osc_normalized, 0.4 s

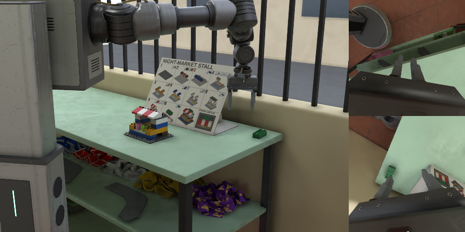R 462 -611 132, 0 1 -100, -18 98 1, 76. L 410 260 167, 0 0 -100, 91 42 0, 22. Base. Camera -1186 -638 560, 95 17 -27, 17 -98 0

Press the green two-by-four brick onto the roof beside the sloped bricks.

[0.135, -0.269, -0.215, -0.004, 0.007, 0.755, -0.38, 0.000, 0.000, 0.000, 0.000, 0.000, 0.000, 0.61, 0.000, 0.000, 0.000]
